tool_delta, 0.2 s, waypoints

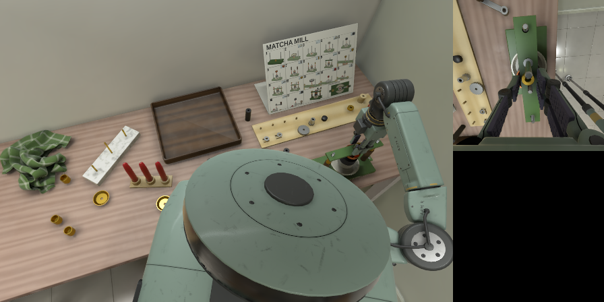R 420 789 483, 3 100 0, 22 -1 -98, 29. Base. Camera 941, -1 86 51, 100 1 0

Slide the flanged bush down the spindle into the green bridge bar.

R497498509500497499500 B500500500
